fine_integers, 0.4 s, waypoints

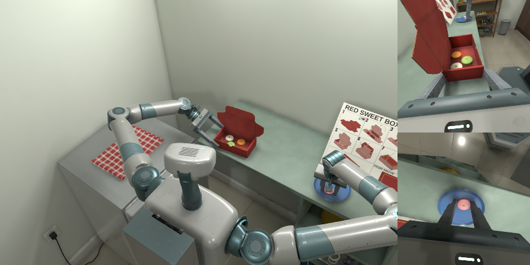R 578 -307 19, 24 1 -97, -8 100 -1, 44. L 604 262 19, 7 -85 -53, -100 -9 1, 103. Base. Camera -424 -481 1316, 54 47 -70, 58 -81 -9
57847,-30664,1921,-1120,28954,29,4351,60358,26234,1925,16875,-15406,9333,10336,0,0,0

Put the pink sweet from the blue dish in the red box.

57824,-30665,2646,-1121,28965,26,3805,60356,26246,1927,16892,-15401,9340,10208,2,0,-1
